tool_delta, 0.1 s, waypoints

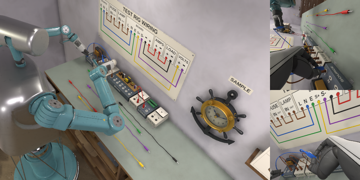R -82 884 1021, -39 51 77, 90 4 44, 1, tips 17 34 106, 19 56 108, 6 44 64. L -227 1021 1264, 42 83 36, -64 -1 76, 0, tips 15 -37 125, 16 -58 126, 7 -44 63. Base. Camera 1136, 10 73 67, 99 -13 0

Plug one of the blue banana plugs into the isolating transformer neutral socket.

R440502559499500500499t500503498i501497498m500500500 L478511528501500503500t501486495i502514495m500500500 B501500500
